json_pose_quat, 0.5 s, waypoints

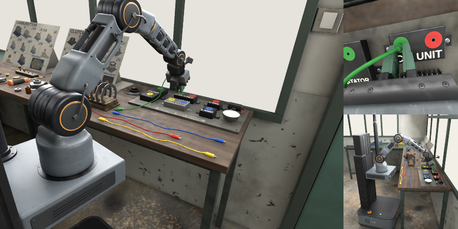R 664 62 71, 48 11 -87, 21 -98 -1, 11. Base. Camera -188 -544 425, 72 54 -43, 63 -78 7
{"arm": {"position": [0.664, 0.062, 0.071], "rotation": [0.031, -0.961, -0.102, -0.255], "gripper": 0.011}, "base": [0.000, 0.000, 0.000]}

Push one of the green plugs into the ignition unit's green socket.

{"arm": {"position": [0.663, 0.062, 0.050], "rotation": [0.031, -0.961, -0.102, -0.253], "gripper": 0.000}, "base": [0.000, 0.000, 0.001]}
